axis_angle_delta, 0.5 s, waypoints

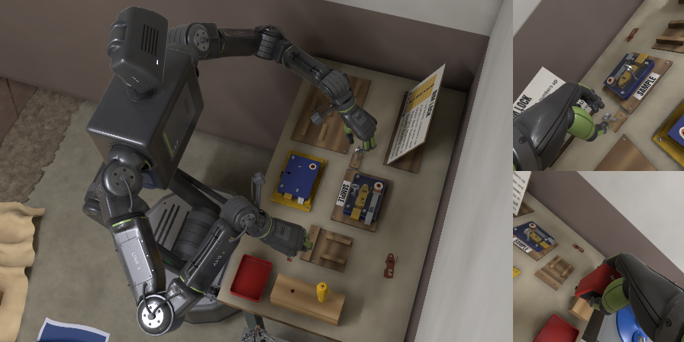R 450 -177 258, -2 6 -100, 99 12 -2, 36, tips 14 21 124, 24 71 125, 7 72 125, -10 43 56, -22 42 51. L 520 237 96, 0 1 -100, -94 35 0, 26, tips 15 -26 124, 24 -67 125, 6 -67 125, -10 -40 67, -21 -39 60. Base. Camera 670 -725 1755, -22 42 -88, 94 33 -7

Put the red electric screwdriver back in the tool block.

right position: 2.0 -6.8 -0.8; rotation: -0.04 -0.04 -1.00 9.8; gripper: 2.1; thumb: 0.4 3.6 -1.2; index: -0.2 -1.8 -0.5; middle: -0.1 -1.7 -0.7; ring: 0.0 -0.1 0.0; little: 0.0 0.0 0.0
left position: 0.0 0.0 0.0; rotation: -0.36 -0.40 -0.84 0.7; gripper: 2.5; thumb: 0.0 0.0 0.0; index: 0.0 0.1 0.0; middle: 0.0 0.1 0.0; ring: 0.0 0.0 0.0; little: 0.0 0.0 -0.1
base: -0.1 0.0 0.0
